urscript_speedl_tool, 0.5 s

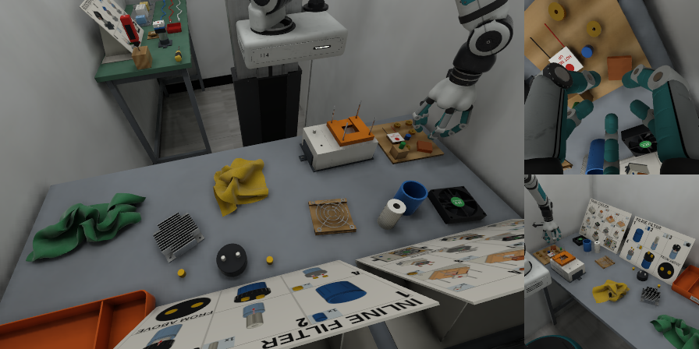R 472 483 561, -1 100 0, 22 0 -97, 50, tips 0 -34 146, 31 -10 146, 19 26 146, -19 26 146, -31 -10 146. Base. Camera 578, -4 76 64, 100 6 0

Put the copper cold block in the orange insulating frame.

speedl(in_tool([0.016, -0.002, 0.026, 0.00, 0.01, 0.03]), a=5)
rq_move(170)
set_thumb([0.000, 0.000, 0.000])
set_index([0.000, 0.000, 0.000])
set_middle([0.000, 0.000, 0.000])
set_ring([0.000, 0.000, 0.000])
set_little([0.000, 0.000, 0.000])
set_base([0.000, 0.000, 0.000])
